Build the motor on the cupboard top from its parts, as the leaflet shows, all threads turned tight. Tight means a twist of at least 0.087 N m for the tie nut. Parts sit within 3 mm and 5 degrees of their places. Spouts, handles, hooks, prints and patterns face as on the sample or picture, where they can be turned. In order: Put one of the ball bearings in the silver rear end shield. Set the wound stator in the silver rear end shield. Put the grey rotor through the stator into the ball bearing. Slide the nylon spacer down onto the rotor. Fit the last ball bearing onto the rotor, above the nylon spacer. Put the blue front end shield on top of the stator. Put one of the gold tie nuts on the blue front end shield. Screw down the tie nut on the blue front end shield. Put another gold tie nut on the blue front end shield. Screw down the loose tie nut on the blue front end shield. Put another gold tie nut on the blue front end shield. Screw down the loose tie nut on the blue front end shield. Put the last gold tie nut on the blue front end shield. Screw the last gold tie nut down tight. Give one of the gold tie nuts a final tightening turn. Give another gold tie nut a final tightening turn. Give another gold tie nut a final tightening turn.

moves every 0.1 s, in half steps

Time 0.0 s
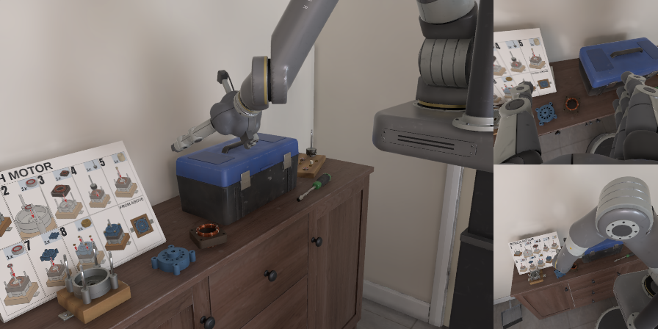C518 R478563497455557569584500555152t500408676i530590678m500590678r470590678e567443449

hold
Ri500503499r500503499
Ri500513494r500513494
Ri500520490r500520490
Ri500527483r500527483
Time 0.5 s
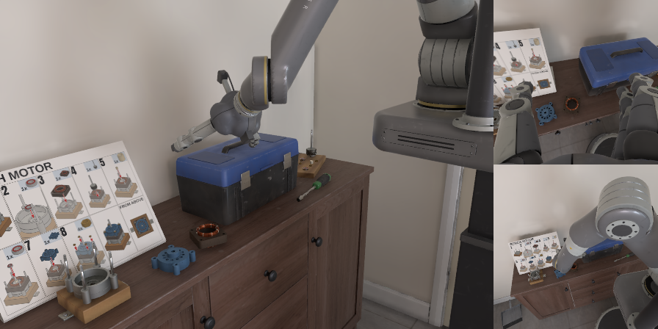C518 R478563497455557569584500555152t500408676i530606671m500590678r470606671e567443449

Ri500521485r500521485
Ri500514489r500514489
Ri500507494r500507494
hold
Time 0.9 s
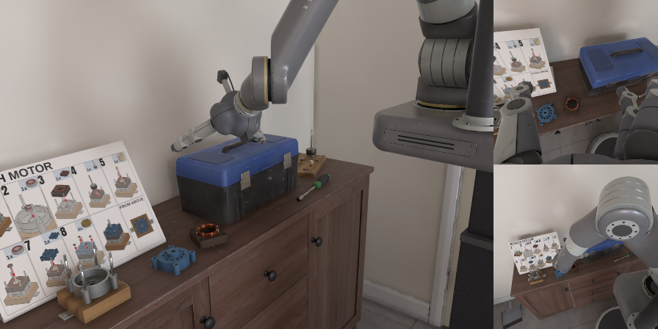C518 R478563497455557569584500555152t500407676i530623658m500590678r470623658e567443449

Rt500501500m500499500
R500498500t500509500m500491500
R500496500t500512500m500488500
Rt500511499m500489499
Rt500509499m500490499
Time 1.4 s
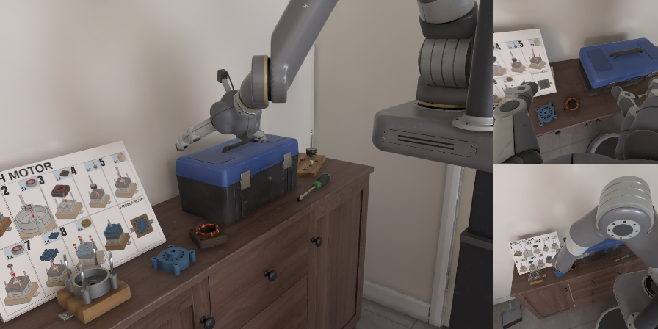C518 R478562497455557569584500555139t500417677i530624657m500579679r470624657e567443449

Rt500507500m500489500
Rt500507500m500488500
Rt500507500m500488500
Rt500507500m500488500
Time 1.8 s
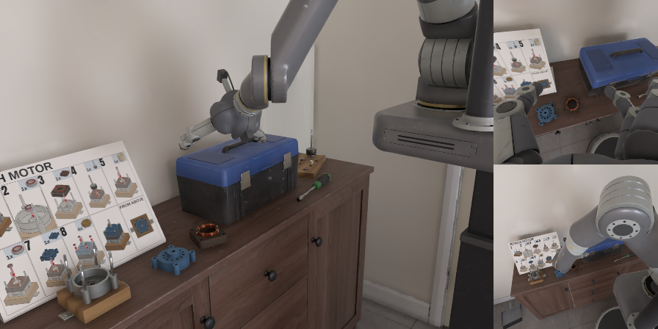C518 R478562497455557569584500555113t500427676i530625657m500564678r470625657e567443449

Rt500508500m500488500
Rt500508499m500488500
Rt500509500m500488497
Rt500509500m500488492
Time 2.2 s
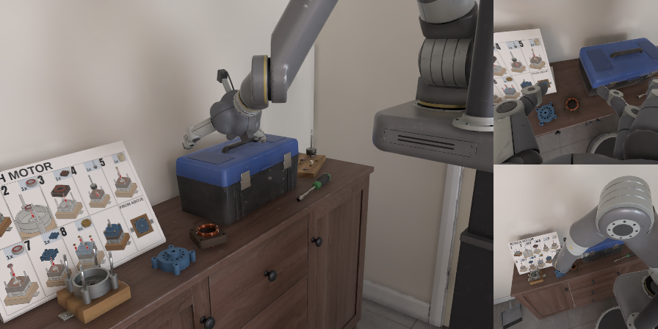C518 R478562497455557569584500555090t500436676i530625657m500549677r470625657e567443449

Rt500510500m500487486
Rt500510500m500488486
Rt500510500m500490491
Rt500510495m500490495 B500500502
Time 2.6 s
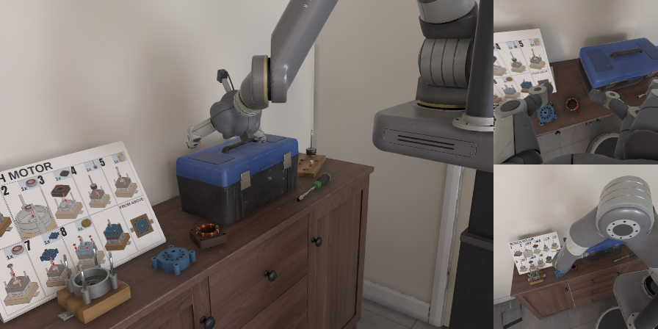C518 R478562497455557569584500555063t500447676i530625657m500532662r470625657e567443449

Rt500512490 B502500508
Rt500512485m500495499 B504500518
Rt500513486 B506500529
R500500498t500510491 B508500539
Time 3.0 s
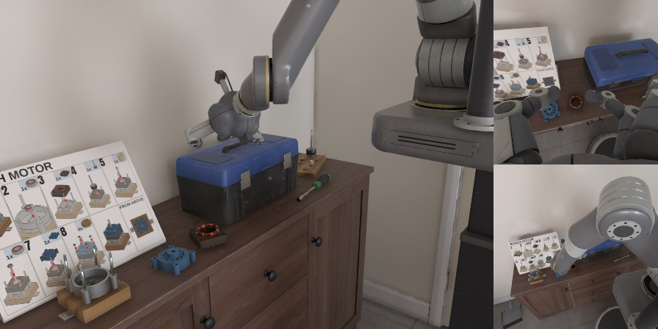C518 R476562490451557566581500559039t500463662i530625657m500525660r470625657e568443448

Rt500507496 B510500548
Rt500505499 B511501555
Rt500505500 B512501562
Rt500501500i500499501m500495499r500499501 B514501568
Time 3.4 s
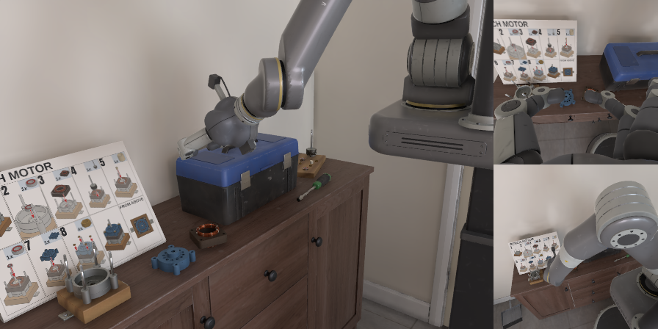C518 R473562469441557557570500572031t500471657i530625657m500525660r470625657e570443442

R500500498t500502500i500501500m500500501r500501500 B515501572
Rt500503500i500499501m500496499r500499501 B515501576
Rt500502501i500499500m500502501r500499500 B516501577
R502498500t500501500i500500499r500500499 B516501577
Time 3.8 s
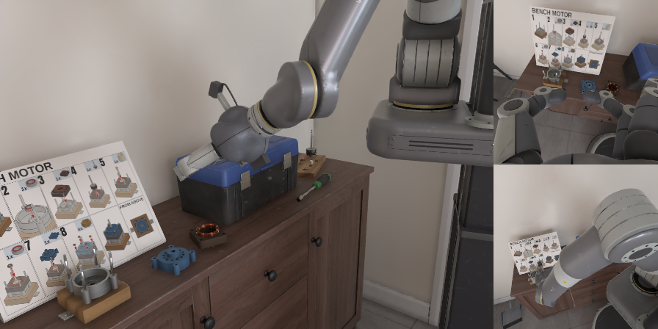C518 R474562438429557542551500586026t500473658i530622659m500522659r470622659e574443435

Ri500504496r500504496 B516501576
Ri500505496m500501500r500505496 B515501573
B514501569
B513501564
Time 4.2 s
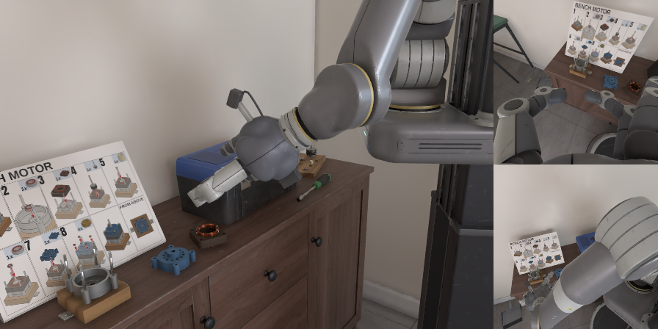C518 R481562409422557525530500595028t500473658i530624658m500524660r470624658e580443429

B511501557
B510501549
R500500502 B508501540
B506501530
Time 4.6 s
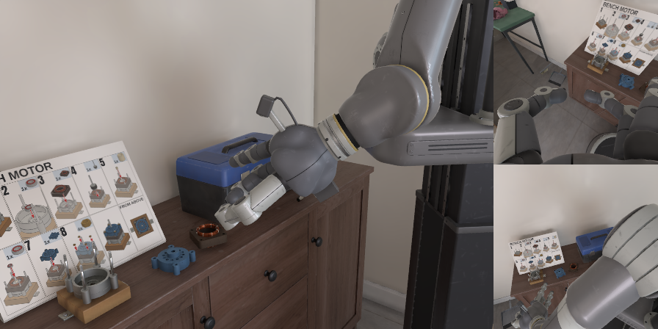C518 R490562391419557512515500599028t500473658i530625657m500524660r470625657e585443426

B504501520
R500500502 B502500510
R498500502
hold
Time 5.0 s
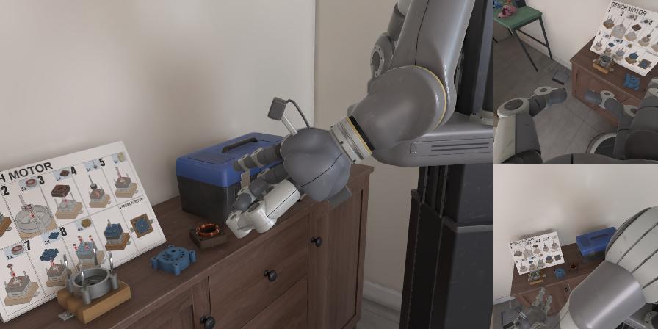C518 R493562387418557509511500599028t500473658i530625657m500524660r470625657e586443426

hold
hold
hold
R498500504
R495500508498502500500
